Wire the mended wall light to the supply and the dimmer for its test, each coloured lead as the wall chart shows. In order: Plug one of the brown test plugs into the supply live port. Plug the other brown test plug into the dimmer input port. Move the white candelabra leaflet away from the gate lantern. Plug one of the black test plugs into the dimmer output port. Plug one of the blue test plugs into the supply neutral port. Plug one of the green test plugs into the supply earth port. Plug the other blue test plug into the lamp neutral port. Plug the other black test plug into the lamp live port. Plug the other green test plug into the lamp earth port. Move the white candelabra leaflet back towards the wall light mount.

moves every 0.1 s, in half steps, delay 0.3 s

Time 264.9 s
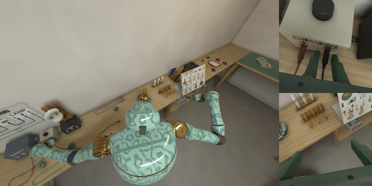C551 R621689390486578561598500522110e633687297 L291754308470583547585500553027e379711271

L589442501505506504500
L600456521507512504500
L604466535508518502500
L603472545508520500500e547530483
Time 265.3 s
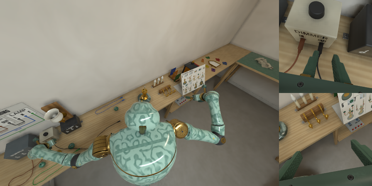C551 R621689390486578561598500522110e633687297 L300744305469582549585501553031e386717265

L604476552506522500500e543528490
L604480556506524502500e540524491
L601486559506524502500e536518492
L600488563506524500500e530516496
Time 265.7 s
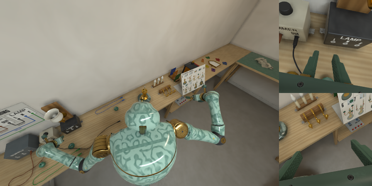C551 R621689390487578561598500521110e633687297 L321736311471578555589501545031e397725260

L601490567506526500500e524514503
L598490571504528499500e519512508
L595492572504528499500e513510512
L594494572504528499500e508508517
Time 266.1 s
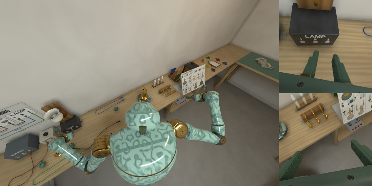C551 R621689390487578561598500522110e633687297 L342732324479575562595501530031e405729259

L594496576502528499500e503508524
L592496577502528499500e497506530
L589498579501530498500e493504538
L587498578501530498500e487502544
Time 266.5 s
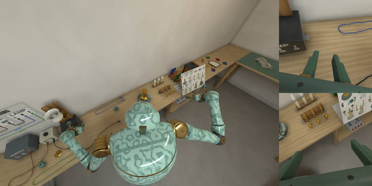C551 R621689390486578561598500522110e633687297 L361731338491574567599501512031e408732261

L586498582500530500500e487502552
L584502581498532499500e486500561
L584502583498532499500e488498569
L580504582498532499500e490496574
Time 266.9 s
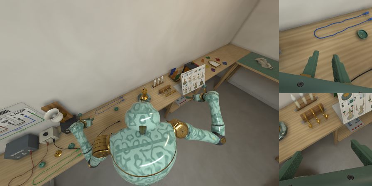C551 R621689390487578561598500522110e633686297 L379730355505573568600500492031e407733268

L579504586498532501500e495492582
L577506585496534501500e499488587
L576508587495534503500e506486593
L572510588495534503500e514484594
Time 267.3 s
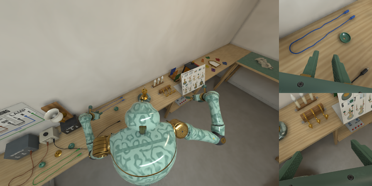C551 R621689390487578561598500521110e633687297 L397731372520575564595500470031e404732282

L570510587497532503500e522480596
L568512587497534503500e528474596
L569516589496534505500e534468598
L565520590496534505500e539460595
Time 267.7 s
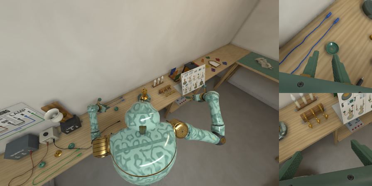C551 R621689390487578561598500521110e633687297 L412733390533577554585500448031e405730301

L564526588496532505500e542454592
L556532577496526505500e542456577
L547536560499514504500
L532530539501506502500
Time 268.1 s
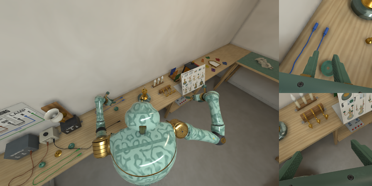C551 R621689390487578561598500521110e633687297 L425737409543580542570500429031e411723321

L513516519501502502500
L503504505
hold
hold
